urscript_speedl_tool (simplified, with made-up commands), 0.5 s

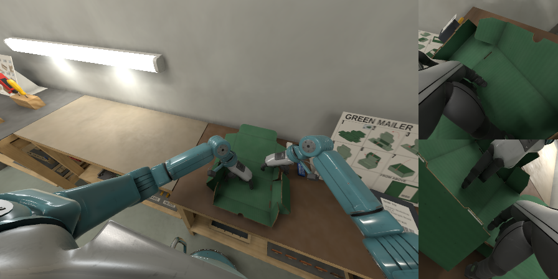R 285 543 321, 27 96 7, -91 23 35, 49, tips 16 3 125, 15 91 126, 6 43 74. L 129 573 275, 0 100 0, -95 0 31, 67, tips 16 9 122, 15 -102 125, 7 -44 74. Base. Head 19 47. Camera 587, 0 73 69, 100 0 0

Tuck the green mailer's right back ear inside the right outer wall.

right: speedl(in_tool([-0.003, -0.024, -0.086, -0.05, 0.04, 0.20]), a=5)
right: rq_move(125)
right: set_thumb([-0.002, 0.000, 0.002])
right: set_index([0.000, 0.000, 0.000])
right: set_middle([0.000, 0.000, 0.000])
left: speedl(in_tool([0.000, 0.000, 0.000, 0.00, 0.00, 0.00]), a=5)
left: rq_move(117)
left: set_thumb([-0.002, -0.001, -0.001])
left: set_index([0.000, 0.000, 0.000])
left: set_middle([0.000, 0.000, 0.000])
set_base([0.000, 0.000, 0.000])
set_head([0.00, 0.00])
